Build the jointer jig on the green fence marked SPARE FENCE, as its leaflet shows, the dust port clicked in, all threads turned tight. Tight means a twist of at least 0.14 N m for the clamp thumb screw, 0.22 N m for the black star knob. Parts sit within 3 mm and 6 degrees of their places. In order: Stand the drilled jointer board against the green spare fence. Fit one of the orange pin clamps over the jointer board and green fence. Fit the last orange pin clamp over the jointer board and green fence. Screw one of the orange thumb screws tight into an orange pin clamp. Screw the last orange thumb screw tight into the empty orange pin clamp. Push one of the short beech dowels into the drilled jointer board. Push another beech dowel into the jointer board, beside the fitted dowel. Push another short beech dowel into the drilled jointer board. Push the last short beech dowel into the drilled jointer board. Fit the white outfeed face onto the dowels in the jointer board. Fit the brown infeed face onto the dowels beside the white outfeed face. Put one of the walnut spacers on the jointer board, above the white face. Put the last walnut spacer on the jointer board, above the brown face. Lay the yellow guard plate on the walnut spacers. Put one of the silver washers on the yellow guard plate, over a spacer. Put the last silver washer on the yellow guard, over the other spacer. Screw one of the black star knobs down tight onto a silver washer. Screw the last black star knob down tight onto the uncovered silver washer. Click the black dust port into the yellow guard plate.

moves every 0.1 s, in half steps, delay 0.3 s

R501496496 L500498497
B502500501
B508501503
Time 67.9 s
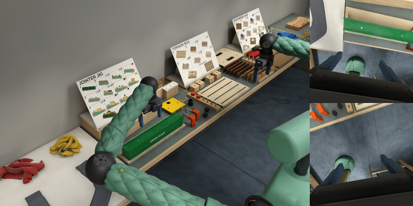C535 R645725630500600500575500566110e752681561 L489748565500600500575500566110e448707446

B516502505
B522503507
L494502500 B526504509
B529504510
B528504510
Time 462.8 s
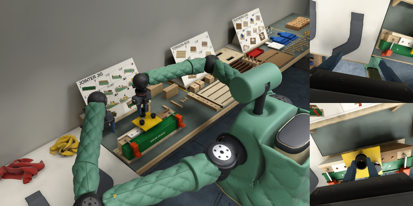C535 R476773618500600500572500569030e585728681 L432748535500600500572500570110e443721413

R503506500
R504510499
R504512499
R503512500
R503512500
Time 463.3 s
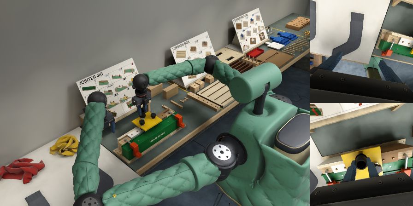C535 R476775618500600500572500569030e585729681 L432748535500600500572500570110e443721413

R503514500
R503510500
R503514500
R503518500
R503520500
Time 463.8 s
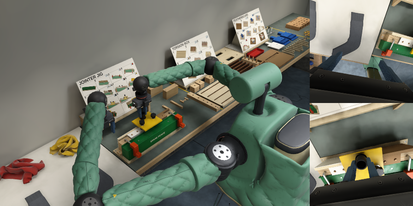C535 R476778618500600501572500569030e586731681 L433748535500600500572500570110e443721413

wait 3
R503518500
R503514500
R504510499
R504506499e494502497
R503502500
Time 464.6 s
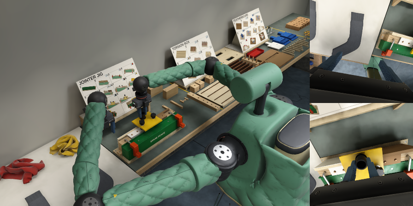C535 R476778618500600500572500569030e585731681 L432748535500600500572500570110e442721413

R504498499
R504496499
R503494500
R503492500
hold
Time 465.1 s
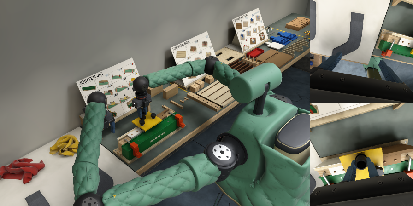C535 R476778618500600501572500569030e586730681 L432748535500600500572500570110e443721413

hold
R503492500499500501513
hold
hold
hold
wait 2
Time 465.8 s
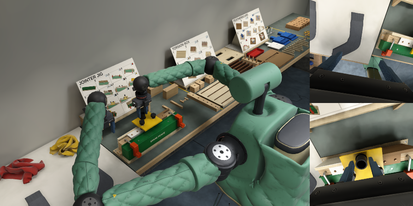C535 R476777618499600500572500569043e586730681 L432748535500600500572500570110e443721413

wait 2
R504490499
R504482499
R504470499
R506458497500500500540
R513444490500500500540
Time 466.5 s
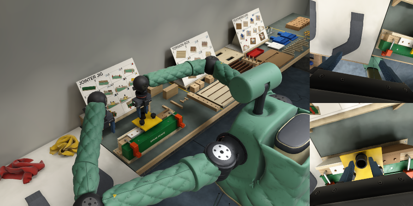C535 R476777618499600500572500569043e586730681 L432748535500600500572500570110e443721413

R520436483500500500540
R527432476500502500524e496468496
R534434469e494466494
R534440466e494472494
R530452470
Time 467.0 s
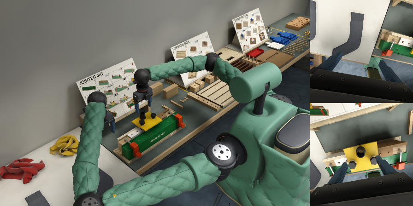C535 R479762615499600500572501569090e586722681 L432748535500600500572500570110e443721413

R524468479
R517478486
R510488493
R506494497
hold
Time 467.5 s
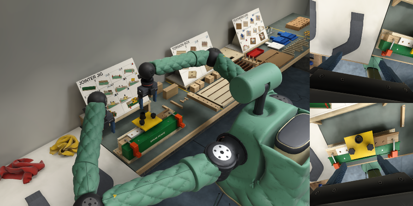C535 R486751608500600500573500569090e587716681 L432748535500600500572500570110e443721413

hold
hold
hold
hold
hold
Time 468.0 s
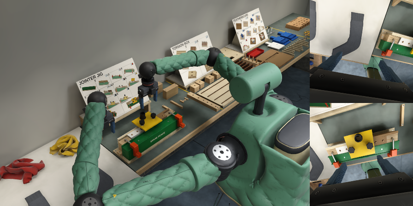C535 R486750608500600500573500569090e587716681 L432748535500600500572500570110e443721413

hold
hold
hold
hold
hold
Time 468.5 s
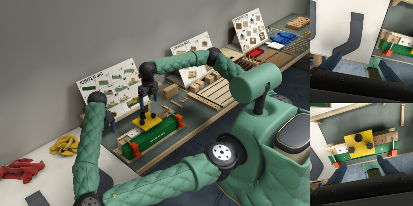C535 R486750608500600500573500569090e587716681 L432748535500600500572500570110e443721413

done
